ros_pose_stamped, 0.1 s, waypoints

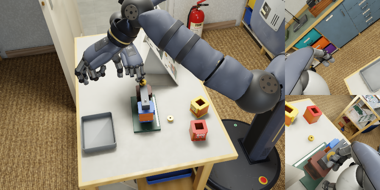R 578 -65 157, 0 0 -100, -26 96 0, 28, tips 15 24 125, 24 67 125, 6 66 125, -10 40 66, -22 39 60. L 699 163 391, 0 0 -100, -100 0 0, 80, tips 15 1 124, 24 -94 126, 6 -94 125, -10 -40 66, -21 -39 59. Base. Camera 664 690 888, -9 -66 -75, -99 17 -3
right_pose: {position: {x: 0.5781, y: -0.0647, z: 0.1567}, orientation: {x: 0.132, y: -0.991, z: -0.002, w: 0.001}}
right_gripper: {position: 0.0275}
right_thumb: {thumb_x: 0.0154, thumb_y: 0.0241, thumb_z: 0.1245}
right_index: {index_x: 0.0240, index_y: 0.0669, index_z: 0.1254}
right_middle: {middle_x: 0.0060, middle_y: 0.0664, middle_z: 0.1247}
right_ring: {ring_x: -0.0095, ring_y: 0.0403, ring_z: 0.0660}
right_little: {little_x: -0.0217, little_y: 0.0394, little_z: 0.0598}
left_pose: {position: {x: 0.6994, y: 0.1629, z: 0.3913}, orientation: {x: 0.708, y: -0.707, z: -0.001, w: 0.001}}
left_gripper: {position: 0.0798}
left_thumb: {thumb_x: 0.0151, thumb_y: 0.0007, thumb_z: 0.1242}
left_index: {index_x: 0.0239, index_y: -0.0943, index_z: 0.1256}
left_middle: {middle_x: 0.0059, middle_y: -0.0938, middle_z: 0.1253}
left_ring: {ring_x: -0.0099, ring_y: -0.0401, ring_z: 0.0663}
left_little: {little_x: -0.0210, little_y: -0.0394, little_z: 0.0595}
base: {forward: 0.0000, left: 0.0000, turn_left: 0.000}

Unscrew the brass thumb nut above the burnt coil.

right_pose: {position: {x: 0.5899, y: -0.0502, z: 0.1568}, orientation: {x: 0.127, y: -0.992, z: 0.000, w: -0.002}}
right_gripper: {position: 0.0290}
right_thumb: {thumb_x: 0.0155, thumb_y: 0.0241, thumb_z: 0.1236}
right_index: {index_x: 0.0241, index_y: 0.0697, index_z: 0.1255}
right_middle: {middle_x: 0.0058, middle_y: 0.0682, middle_z: 0.1252}
right_little: {little_x: -0.0216, little_y: 0.0394, little_z: 0.0599}
left_pose: {position: {x: 0.6988, y: 0.1630, z: 0.3915}, orientation: {x: 0.707, y: -0.707, z: 0.000, w: 0.001}}
left_gripper: {position: 0.0793}
left_thumb: {thumb_x: 0.0143, thumb_y: 0.0006, thumb_z: 0.1245}
left_index: {index_x: 0.0239, index_y: -0.0931, index_z: 0.1263}
left_middle: {middle_x: 0.0059, middle_y: -0.0942, middle_z: 0.1253}
left_ring: {ring_x: -0.0100, ring_y: -0.0402, ring_z: 0.0664}
left_little: {little_x: -0.0215, little_y: -0.0394, little_z: 0.0593}
